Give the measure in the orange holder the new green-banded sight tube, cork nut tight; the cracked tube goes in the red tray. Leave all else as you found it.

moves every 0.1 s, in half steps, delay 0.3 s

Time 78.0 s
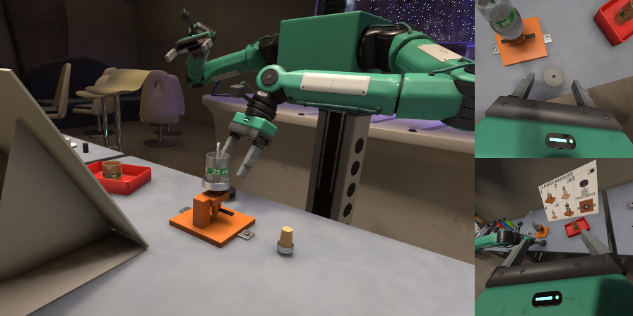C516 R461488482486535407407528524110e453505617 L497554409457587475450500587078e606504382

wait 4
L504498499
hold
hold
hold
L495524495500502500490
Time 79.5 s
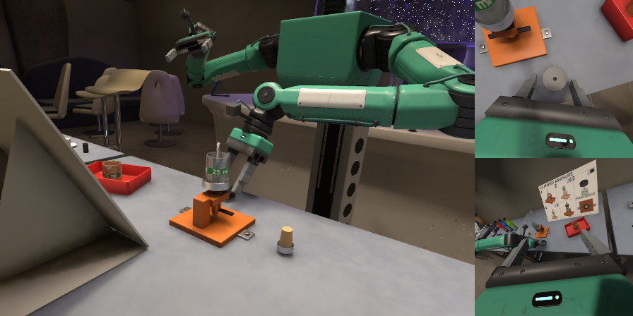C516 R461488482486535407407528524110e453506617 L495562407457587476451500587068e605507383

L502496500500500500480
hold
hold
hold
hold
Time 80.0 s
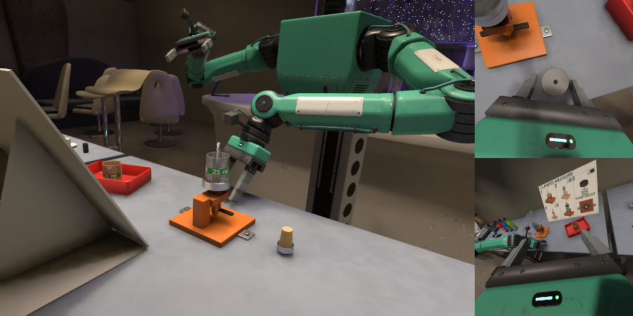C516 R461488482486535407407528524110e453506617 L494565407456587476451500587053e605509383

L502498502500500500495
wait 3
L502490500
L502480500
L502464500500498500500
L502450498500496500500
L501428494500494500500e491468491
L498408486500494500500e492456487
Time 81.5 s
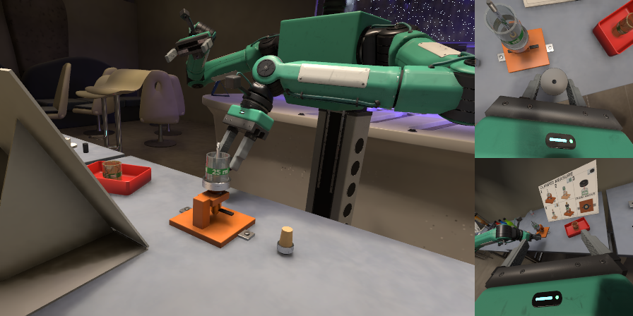C516 R461488482486535407407528524110e453506617 L494545404458587473446500584053e604500381

L494436422500492502500e505468493
L494458418500494500500
L495478426500494500500
L497500448
L500512470498496500500
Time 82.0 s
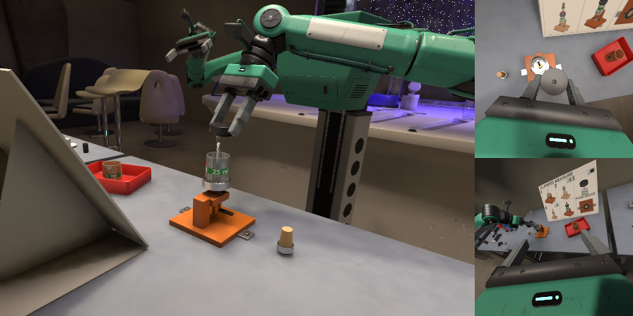C516 R461488482486535407407528524110e453506617 L492524388460587471441500580053e605490378

L501512490
hold
hold
L502498502
hold
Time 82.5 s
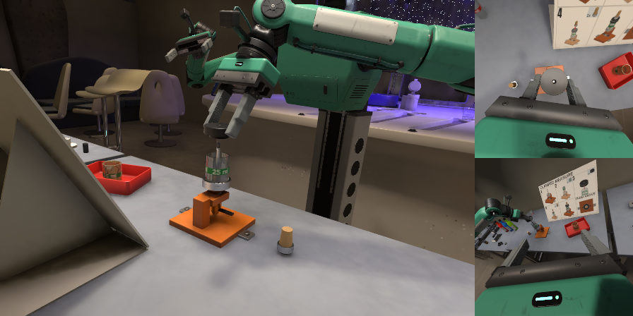C516 R461488482486535407407528524110e453506617 L491524376461587469438500578053e605489378

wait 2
L502500502
L502506502
L502518502
L502530502
L502534500
L502534500
L502530502
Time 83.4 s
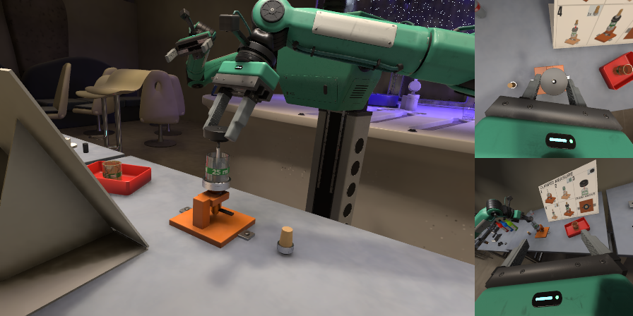C516 R461488482486535407407528524110e453506617 L491526376461587469438500578053e605490378

L502514500
hold
hold
hold
hold
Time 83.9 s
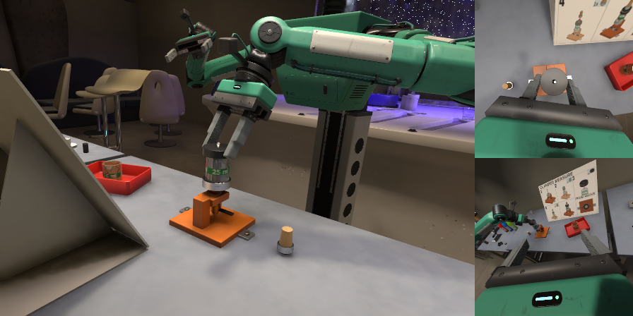C516 R461488482486535407407528524110e453506617 L491533376461587469438500578053e606493379

L502498500500500500517
hold
hold
hold
hold
hold
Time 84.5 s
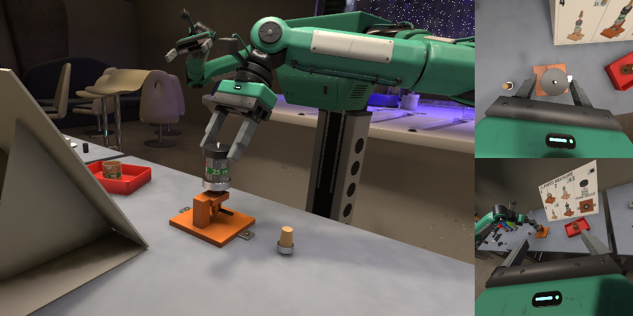C516 R461488482486535407407528524110e453506617 L491533376461587469438500578070e606493379

hold
L500486502
L500474502
L502458502
L504452501502498500500
L511450495508488501500
L521458487516474500500
L533476478520468499500
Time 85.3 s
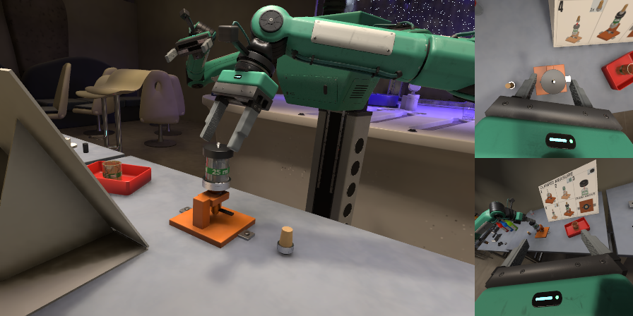C516 R461488482486535407407528524110e453506617 L491528376461587469438500578070e605492379

L541494473522468497481
L547510470520466497500
L545516470520466497500
L543522472518466496500
L541526473518466496500
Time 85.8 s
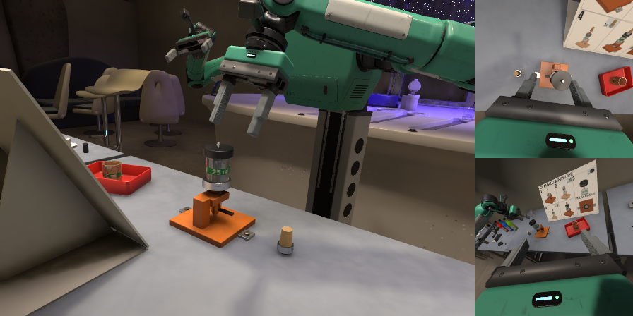C516 R461488482486535407407528524110e453506617 L499522370470592475419489558051e608489378

L539530475518466496500
L537532475518466496500
L535534477515466494500
L536536479515466492500e506504501
L534538482513466492500
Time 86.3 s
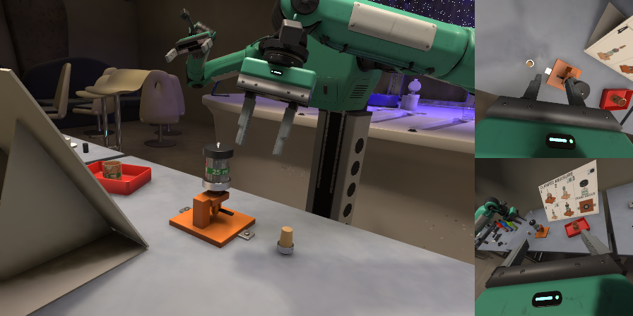C516 R461488482486535407407528524110e453506617 L509529362480596483405485528051e613491378

L530538482513464494500
L528544484513464492500
L525546487513464492500
L521548491513466492500
L517546494511466491500
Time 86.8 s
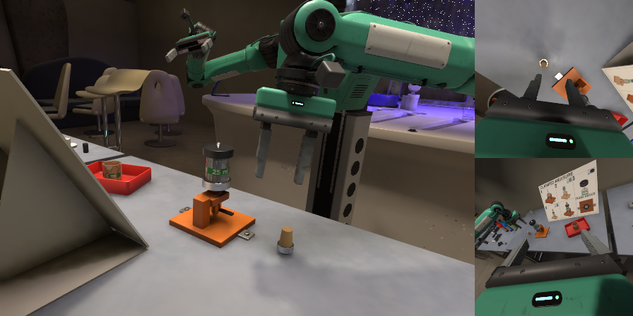C516 R461488482486535407407528524110e453505617 L516540357490599491401490495051e615494378

L514542496509470491500
L508534499507476493500
L504520501503486496500
hold
hold
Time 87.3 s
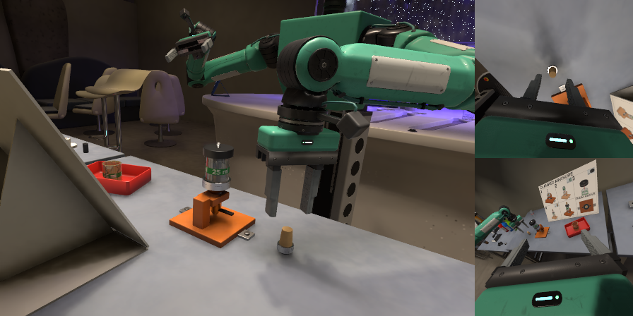C516 R461488482486535407407528524110e453505617 L520551355499600499405498469051e613497379

L502498502500500502500
L502498502
hold
hold
hold
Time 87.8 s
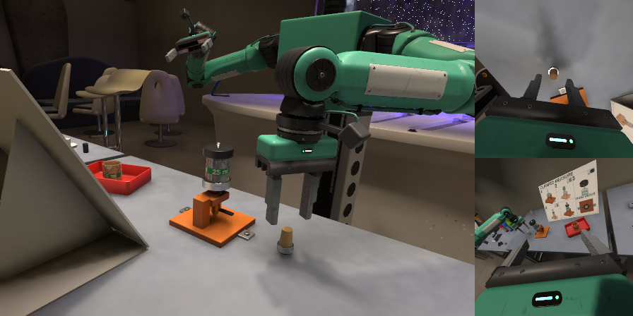C516 R461488482486535407407528524110e453505617 L520553355499600500406499465051e612498380

hold
L500498502
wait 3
L502528502500500500487
L502558502500500498500
L504568501
L502554502
L502530502
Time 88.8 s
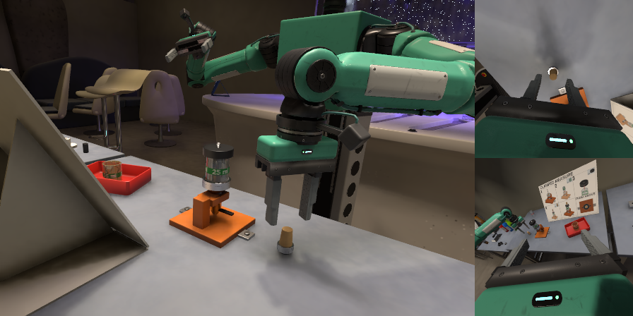C516 R461488482486535407407528524110e453505617 L520557355499600500406500465040e612501380

hold
hold
L502496502500500500483
hold
hold
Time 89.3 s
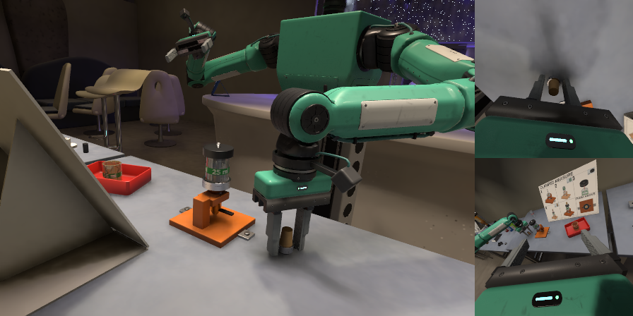C516 R461488482486535407407528524110e453505617 L520567355500600500406500465038e611504381

hold
hold
L500498502500500500494
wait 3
L502490502
L500480502500498500500
L498460502500490500500
L495442505500482500500
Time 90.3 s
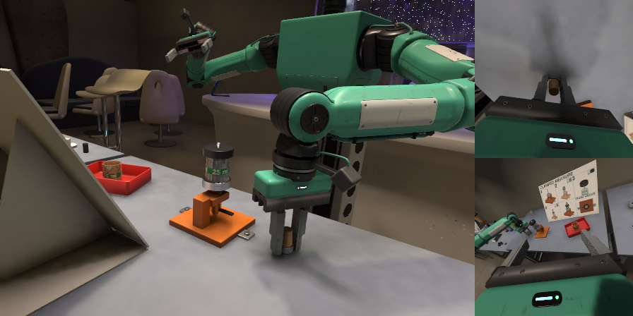C516 R461488482486535407407528524110e453505617 L520566355500600500406500465025e611504381

L489420509500472500500
L478406517500466500500
L469402524500464500500
L460404531500462500500
L452410536500462500500
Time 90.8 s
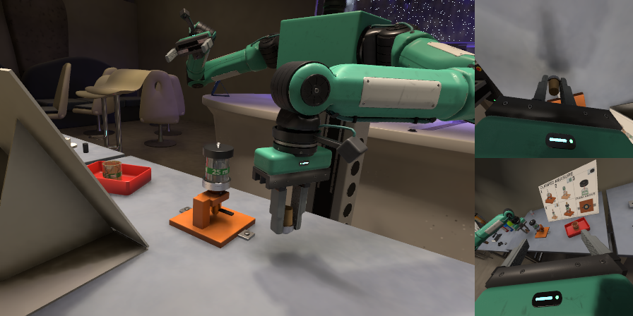C516 R461488482486535407407528524110e453505617 L518552356500600500413500451025e610498380

L445416541500462500500
L439424544500462500500
L434434549500462500500
L430454551500464498500
L435478547500468498500
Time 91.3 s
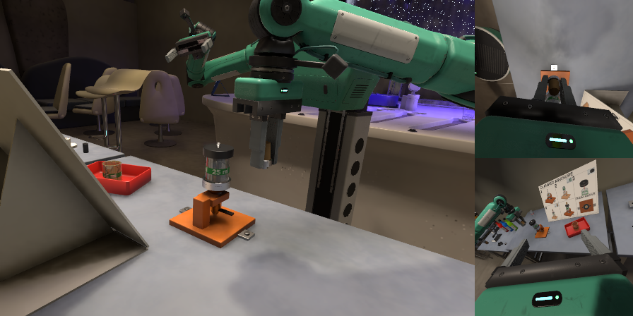C516 R461488482486535407407528524110e453505617 L508531364500600500432500427025e600493380

L456504534500476500500
L478518517500484502500
L497516504500492502500
L502506502
hold
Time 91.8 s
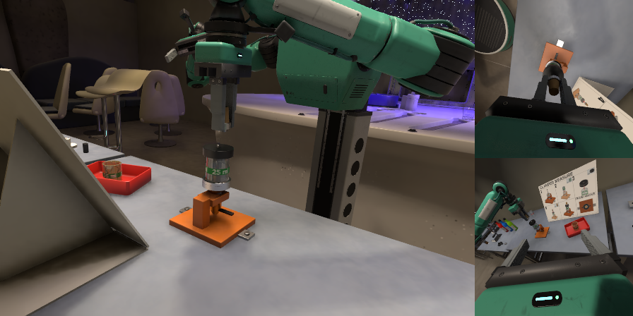C516 R461488482486535407407528524110e453505617 L492522375501600500456500410025e584490383

hold
hold
hold
hold
hold
hold
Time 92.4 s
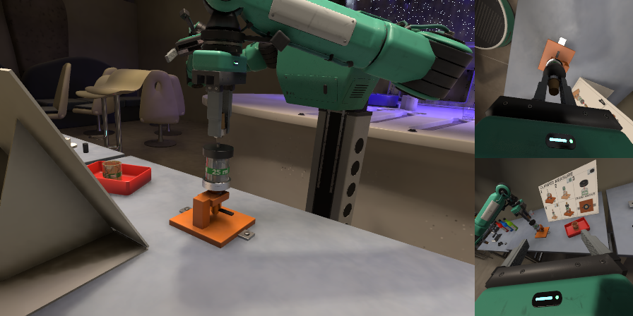C516 R461488482486535407407528524110e453505617 L491525376500600500460500409025e583491384

L504498499
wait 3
L502502502
L502506500
L502512500
L502516500
L502514502
